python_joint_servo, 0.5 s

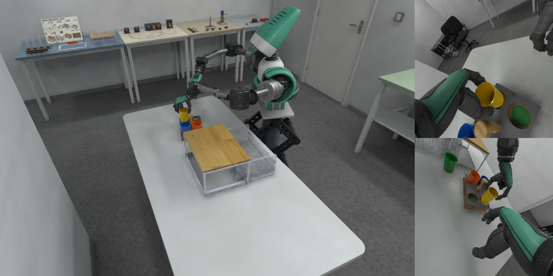R joints 93 56 -88 110 97 -53 -14, 472 -94 122, 3 2 -100, 41 91 2, 70, tips 15 4 124, 23 89 125, 6 89 125, -10 41 66, -22 39 60. L joints 106 46 -106 103 72 -50 43, 553 102 106, 0 -2 -100, -92 40 -1, 53, tips 15 -11 124, 24 -80 125, 6 -78 125, -10 -42 56, -22 -42 51. Torso joints 292. Base. Camera 400 1513 930, 1 -81 -59, -100 1 -2
right.servo_j([1.624, 0.976, -1.539, 1.919, 1.701, -0.929, -0.251])
right.gripper.move(0.070)
right.move_thumb(0.015, 0.004, 0.124)
right.move_index(0.023, 0.089, 0.125)
right.move_middle(0.006, 0.089, 0.125)
right.move_ring(-0.010, 0.041, 0.066)
right.move_little(-0.022, 0.039, 0.060)
left.servo_j([1.855, 0.798, -1.858, 1.793, 1.261, -0.866, 0.747])
left.gripper.move(0.053)
left.move_thumb(0.015, -0.011, 0.124)
left.move_index(0.024, -0.080, 0.125)
left.move_middle(0.006, -0.078, 0.125)
left.move_ring(-0.010, -0.042, 0.056)
left.move_little(-0.022, -0.042, 0.051)
torso.move(0.292)
base.move(0.000, 0.000, 0.000)

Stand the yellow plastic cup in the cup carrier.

right.move_thumb(0.015, 0.003, 0.124)
right.move_little(-0.021, 0.039, 0.060)
left.servo_j([1.800, 0.791, -1.873, 1.784, 1.194, -0.826, 0.779])
left.gripper.move(0.038)
left.move_thumb(0.017, -0.020, 0.124)
left.move_index(0.024, -0.074, 0.125)
left.move_middle(0.006, -0.074, 0.124)
left.move_ring(-0.010, -0.043, 0.056)
left.move_little(-0.021, -0.041, 0.051)
